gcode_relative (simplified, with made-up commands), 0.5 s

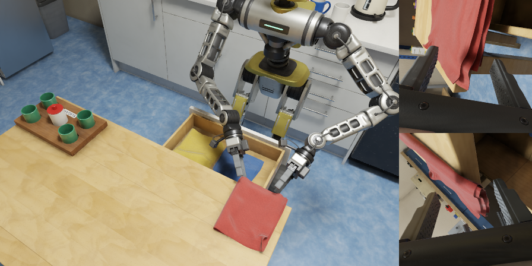R 563 127 818, 65 61 -46, -57 -1 -82, 68. L 545 259 813, 89 -21 -40, -41 0 -91, 66. Base. Camera 1186 333 1691, -59 -36 -72, -53 85 1

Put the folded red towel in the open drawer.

T1 G91 G1 X25.0 Y23.9 Z-17.5
T2 G91 G1 X32.2 Y-6.1 Z-15.6
